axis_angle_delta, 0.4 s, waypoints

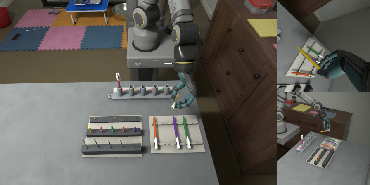R 513 86 131, 29 -53 -80, 53 78 -33, 7, tips 13 29 104, 20 48 105, 5 49 105. Base. Camera 839 -30 602, -62 -1 -79, 0 100 -2

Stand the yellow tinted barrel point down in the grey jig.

position: -5.2 -6.1 3.9; rotation: -0.58 -0.56 -0.59 30.3; gripper: 0.0; thumb: 0.1 0.6 -0.2; index: -0.1 -0.2 -0.1; middle: 0.0 -0.2 -0.1
base: 0.0 0.0 0.0
